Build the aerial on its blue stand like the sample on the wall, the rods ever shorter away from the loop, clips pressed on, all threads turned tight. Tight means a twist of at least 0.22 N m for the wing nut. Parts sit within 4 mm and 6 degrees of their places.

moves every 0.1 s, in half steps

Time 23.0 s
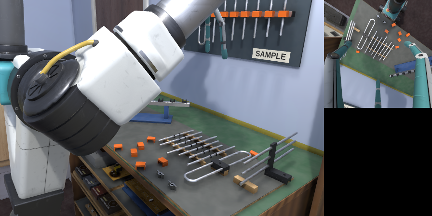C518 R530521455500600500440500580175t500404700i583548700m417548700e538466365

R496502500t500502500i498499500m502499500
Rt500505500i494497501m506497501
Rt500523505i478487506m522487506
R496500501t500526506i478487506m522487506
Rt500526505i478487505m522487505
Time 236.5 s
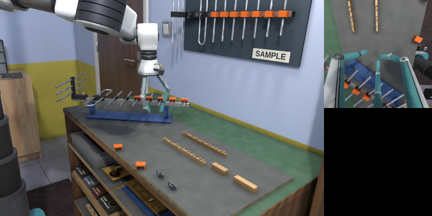C518 R490584499502600502400503491031t500458700i510506700m490505700e464494408

R423536412499490503500
R423536412498490501500
R421536413498488501500
R421536415499488503500
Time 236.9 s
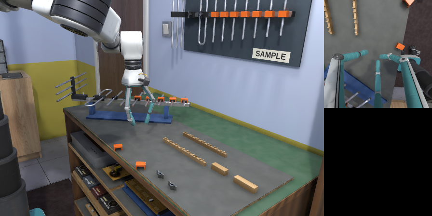C518 R475591481502600501401502484031t500458700i510506700m490505700e457493394

R424536416499490503500
R428534421499490503500
R440528435498492501500
R455520451498494501500
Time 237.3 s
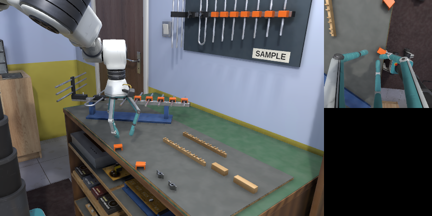C518 R463597466501600501403501478031t500458700i510506700m490505700e449491382

R475512473
hold
R495502498
hold
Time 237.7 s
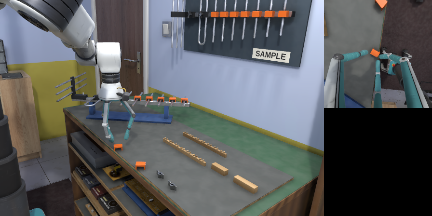C518 R460598463500600500403500476031t500458700i510506700m490505700e447490380

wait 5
R498502501
hold
hold
R498502501
hold
R498500501
R498500501
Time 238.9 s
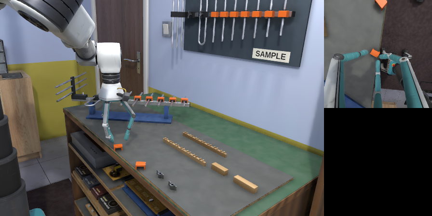C518 R460599463500600500403500476031t500458700i510506700m490505700e448490380

R496508500
R492524497500502500500
R492536497500504500500
R492538497
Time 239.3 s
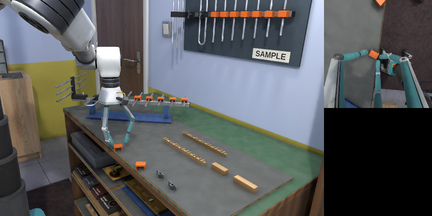C518 R459603462500600500402500478031t500458700i510506700m490505700e448491380

R496528500
R496516500
hold
hold
hold
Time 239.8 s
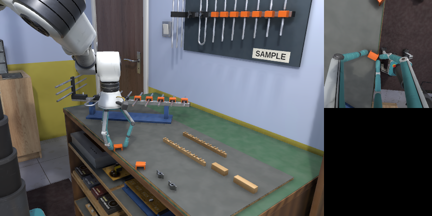C518 R459606462500600500402500478031t500458700i510506700m490505700e448493381

Rt500516500i493496498m507496498
hold
hold
Rt500514498i493494497m507494497
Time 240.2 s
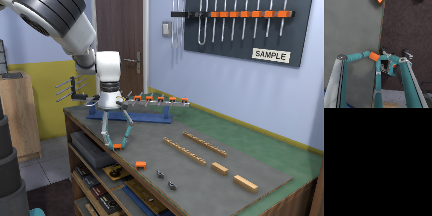C518 R459605462500600500402500478021t500467701i506506699m494506699e448493381

Rt500520496i490490496m510491496
Rt500524494i487487494m513487494
Rt500524494i485483492m515483492
Ri485481491m515480491
Rt500524494i486479490m514478490
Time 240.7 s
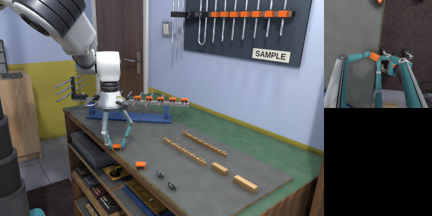C518 R459605462500600500402500478018t500469701i505506699m495506699e448493381

hold
hold
R497480503
R497456510
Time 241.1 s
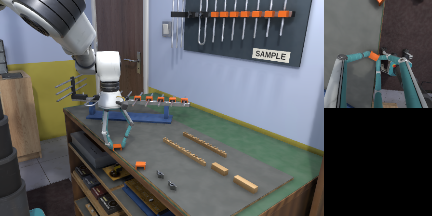C518 R459605462500600500402500478018t500467701i505504699m495504699e448492381

R491438536500504500500e509482507
R483436567498508501500
R481442593498510501500
R478450608498512501500
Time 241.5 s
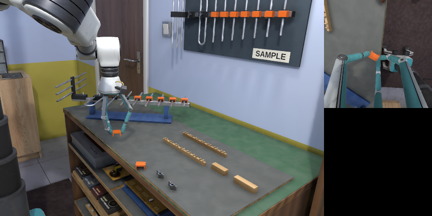C518 R458595470500600500402500481018t500467701i505504699m495504699e452492386

R477452610500512500500
R477454610500512500500
R477454610500512500500
R477454612500514500500
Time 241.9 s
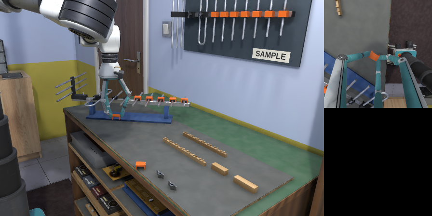C518 R454585492500600500401500489018t500467701i505504699m495504699e461496403

R476456613500514500500
R476460615500514500500
R474472615500512500500
R476480619502512499500e519506615
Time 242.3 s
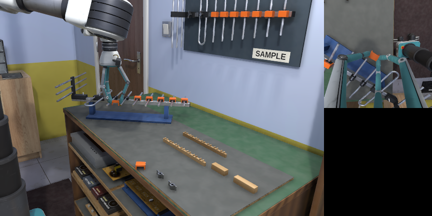C518 R450578512500600500400500498018t500467701i505504699m495504699e468498424

R474492620502512499500e513506615
R476496619502514499500
R474502615500514500500
R478502608502512499500
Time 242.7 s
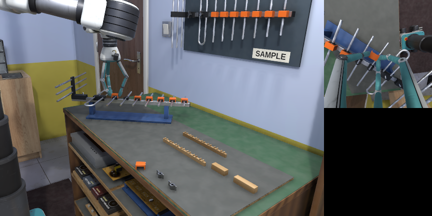C518 R447577531500600500400500505018t500467701i505504699m495504699e469500446

R481502589502510499500
R486502563502508499500
R490502534
hold
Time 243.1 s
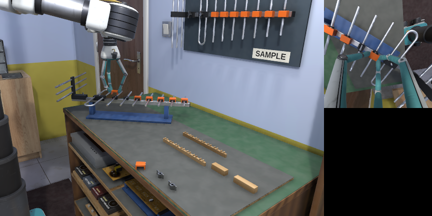C518 R444577547500600500401500511018t500467701i505504699m495504699e468501458

hold
R498500501
hold
hold
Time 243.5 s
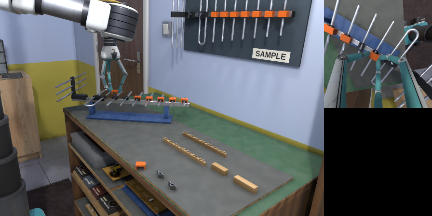C518 R444577547500600500401500511018t500467701i505504699m495504699e468501458

hold
R496512500499500498500
R496522500500498496500
R496530500
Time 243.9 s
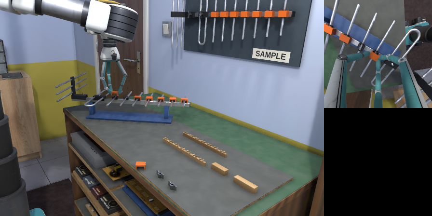C518 R444578547501600500401501511018t500467701i505504699m495504699e468502459

R496530500
R497530499
R497528499
R498524501
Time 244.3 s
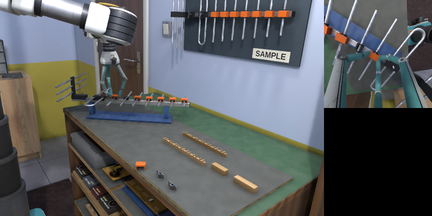C518 R444583547502600501401502510017t500467701i505504699m495504699e467505459

R498526501
hold
Rt500509498i497498499m502497499
R499514498t500515497i495496499
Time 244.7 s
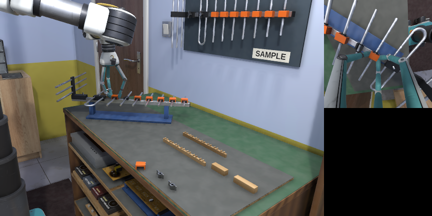C518 R444584547503600501401503511019t500467700i505505699m495505698e467505459

R499504498t500521495i493494498
R497496499t500523495i491490497
R496494500t500523495i490485495m503495499
R494494500t500523494i488481492
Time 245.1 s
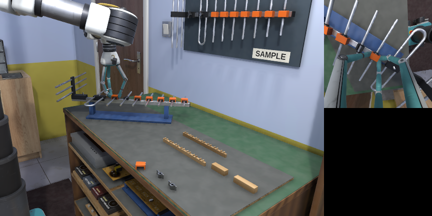C518 R444583547502600501401502511019t500469700i504507700m494507700e467505459

hold
R494496500
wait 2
Rt500483500i504502500m501500500
Ri505503500m501500500
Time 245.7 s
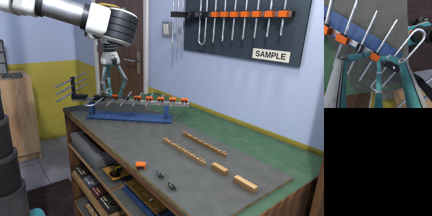C518 R444583547501600501401501510020t500468700i504506700m494507700e467505459

Rt500482500i507504500
Rt500491499i504502500m499500500
Rt500501500i501498500m497499500
Rt500506500i499497500
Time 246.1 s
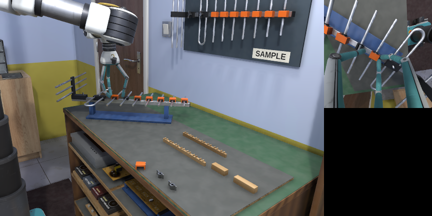C518 R444583547502600501401501511036t500450699i510509700m494507700e467504459

Rt500507500
Ri499499500m498499500
Ri499499500m497498500
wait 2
R499476498m498498500
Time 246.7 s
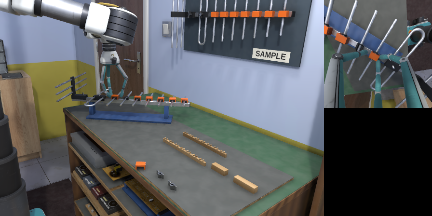C518 R444583547502600501401501511031t500457699i509507700m491506700e467504459

R502456488
R513456456i500499500m500497499
R525478417500498500500m502500500e515474412
R535500387m502501500
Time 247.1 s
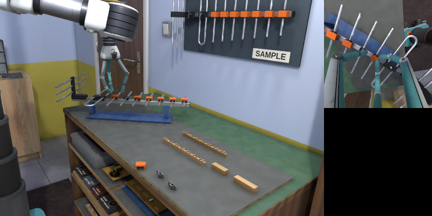C518 R446576540502600501401502510030t500457699i509506700m490504699e469501451

R538512378498498501500
R538518378498496501500i501500500m500501500
R539520380
R539522380
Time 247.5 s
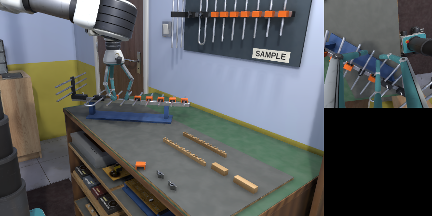C518 R454579518502600501400502508030t500457699i509506700m491505700e469499428

R537524380498498501500
R537526380498496501500
R537528382
R537530380
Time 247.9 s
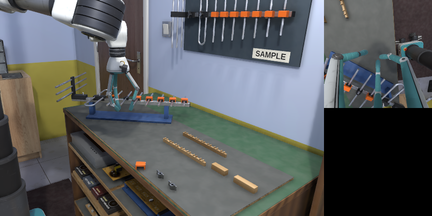C518 R461583496501600500400501507031t500457699i510506700m491505700e463496406

R539530381500498500500
R537530380
R537530382500496500500
R537530382
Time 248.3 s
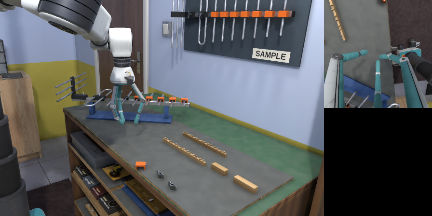C518 R468588475500600501400500505031t500457699i510506700m491505700e453491388

R539530381
R539530381498498501500
R539530381498496501500
R538528384
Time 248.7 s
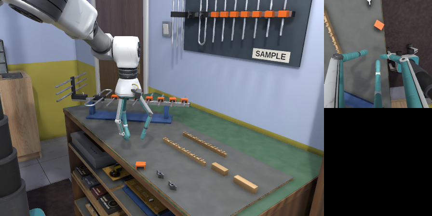C518 R476594453500600500400500503031t500457699i510506700m491505700e444486375

R535526387
R527522405500498500500
R522518429
R512510461
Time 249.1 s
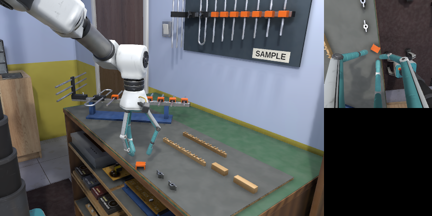C518 R482598436500600500400500502031t500457699i510506700m491505700e437481369

hold
R499502496499500498500
hold
hold
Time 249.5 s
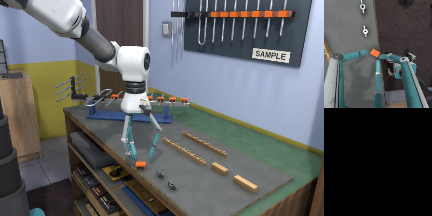C518 R482598433500600500400500502031t500457699i510506700m491505700e436480368

hold
hold
R493516498500502500500
R490530495500504500500
R490538495
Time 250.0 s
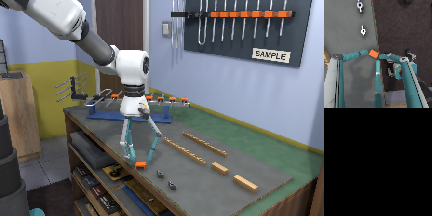C518 R482602433500600500400500503031t500457699i510506700m491505700e437481368

R495534498
R496522500
R496512500
hold
